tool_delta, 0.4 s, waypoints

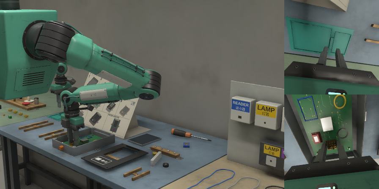R -304 609 1634, 0 100 0, 71 0 -70, 30. L -449 570 2125, -1 100 0, -70 0 -72, 23. Base. Camera 638, 0 23 97, 100 0 0

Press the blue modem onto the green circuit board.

R504503472500501501500 L500500500 B500500500
